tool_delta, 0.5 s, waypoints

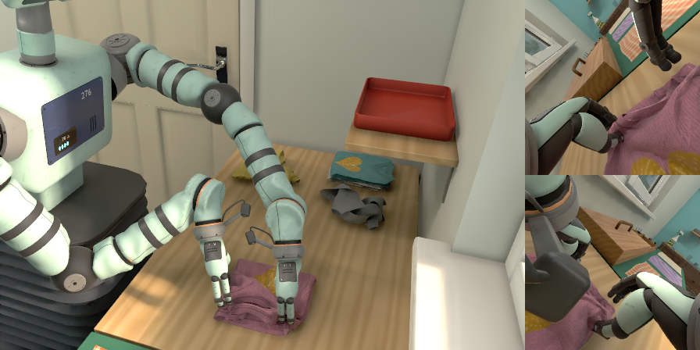R -56 672 648, 20 98 2, 3 2 -100, 41, tips 12 12 104, 18 66 105, 3 66 105. L 63 699 613, 8 100 -3, -1 3 100, 4, tips 13 -33 103, 19 -49 105, 4 -48 105. Base. Camera 723, 1 52 86, 100 -2 0

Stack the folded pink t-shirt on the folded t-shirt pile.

R496504524501502511501t500500500i500499500m500501500 L500500500500500500497t502483493i498513495m500506497 B500500500
